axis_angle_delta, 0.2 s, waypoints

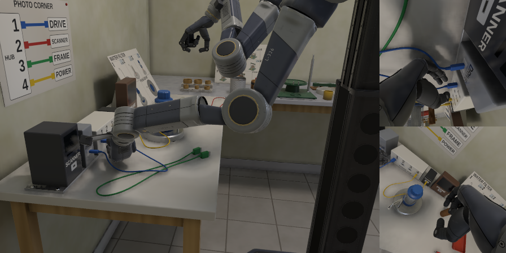R 394 -281 309, 0 0 -100, 100 0 0, 17, tips 17 24 106, 17 70 107, 6 44 74, -10 40 66, -21 39 60. L 620 35 62, 58 -81 -4, 13 5 99, 23, tips 13 -29 124, 23 -67 126, 6 -68 125, -10 -40 60, -22 -39 55. Base. Camera 258 886 433, 12 -93 -33, -99 -13 2

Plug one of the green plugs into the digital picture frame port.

right position: -0.1 0.0 0.0; rotation: -0.97 -0.22 -0.14 0.1; gripper: 1.7; thumb: 0.0 0.0 0.0; index: 0.0 -0.1 0.0; middle: 0.0 0.0 -0.1; ring: 0.1 0.0 0.0; little: -0.1 0.0 0.0
left position: -2.9 0.4 2.8; rotation: -0.06 0.07 -1.00 0.5; gripper: 2.1; thumb: 0.1 0.0 0.0; index: 0.0 0.2 0.0; middle: 0.0 0.3 0.0; ring: 0.0 0.0 0.2; little: 0.1 0.0 0.3
base: 0.0 0.0 0.0
